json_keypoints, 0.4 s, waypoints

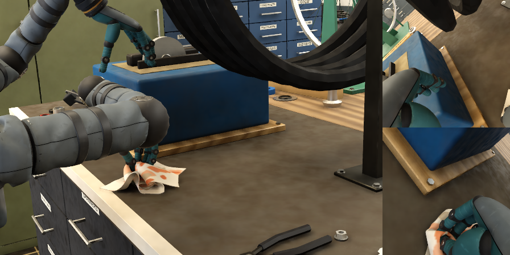R 426 183 17, 0 0 -100, 93 37 0, 0, tips 17 49 121, 24 58 126, 5 53 124, -12 49 122, -28 51 110. L 457 255 237, 0 0 -100, -100 0 0, 96, tips 15 12 123, 21 -106 124, 4 -106 125, -13 -107 122, -28 -104 102. Camera 15 -897 420, 44 86 -27, 88 -47 -5
{"right": {"points": [425.5, 183.3, 137.5, 416.5, 179.3, 17.5, 435.0, 186.8, 17.5], "thumb": [16.8, 49.0, 120.6], "index": [24.3, 57.6, 125.8], "middle": [4.8, 52.9, 124.3], "ring": [-12.4, 49.1, 122.0], "little": [-27.5, 51.1, 109.7]}, "left": {"points": [457.0, 254.7, 357.0, 398.9, 254.6, 237.1, 514.9, 254.7, 236.9], "thumb": [15.0, 12.0, 123.1], "index": [21.1, -105.7, 124.2], "middle": [4.0, -106.2, 125.3], "ring": [-12.6, -106.9, 121.5], "little": [-28.1, -104.4, 102.2]}}

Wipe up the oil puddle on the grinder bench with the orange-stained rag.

{"right": {"points": [425.8, 182.3, 135.9, 416.8, 178.5, 15.9, 435.4, 185.9, 15.9], "thumb": [21.1, 77.7, 102.3], "index": [19.0, 33.3, 114.4], "middle": [5.1, 42.5, 118.9], "ring": [-12.4, 49.0, 122.0], "little": [-27.5, 51.0, 109.7]}, "left": {"points": [456.3, 254.0, 357.4, 398.0, 253.9, 237.6, 514.0, 254.1, 237.2]}}
